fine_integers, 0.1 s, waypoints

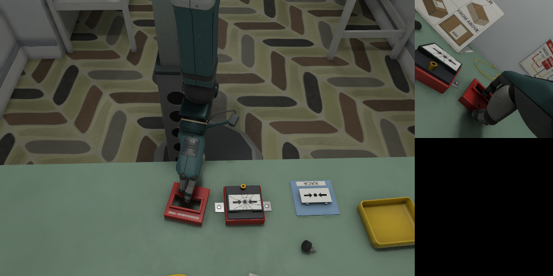R -32 -507 25, -7 -24 -97, -17 -95 25, 19, tips 15 22 124, 15 69 125, 7 44 63. Base. Camera 14 -859 701, -1 60 -80, 100 3 1
-3161,-50669,2473,28760,-2649,-696,1946,1539,2203,12435,1504,6858,12541,666,4439,6312,0,0,0

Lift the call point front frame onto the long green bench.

-3176,-50657,2440,28760,-2671,-725,491,1542,2508,12435,1503,6560,12542,665,4390,6376,7,0,1
